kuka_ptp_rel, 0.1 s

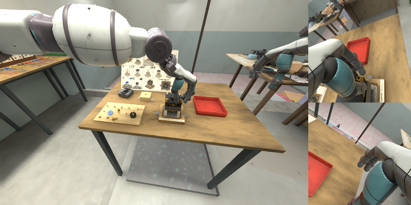R joints -13 105 64 108 83 -70 37, 727 -449 219, -1 0 -100, 100 -5 -1, 90, tips 22 3 153, 34 113 155, 9 113 154. L joints 147 33 -102 113 96 -48 16, 657 -87 140, -1 1 -100, -43 90 1, 15, tips 21 -40 153, 34 -76 155, 9 -76 154. Torso joints 278. Base. Head 4 38. Camera 265 7 419, 79 6 -61, 7 -100 0

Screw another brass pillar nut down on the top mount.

R: PTP_REL {A1 -0.04, A2 0.07, A3 -0.01, A4 -0.04, A5 0.00, A6 0.02, A7 0.02}
R: GRIP(90.2)
L: PTP_REL {A1 -0.75, A2 -0.39, A3 1.31, A4 1.60, A5 -6.55, A6 -3.81, A7 11.13}
L: GRIP(16.0)
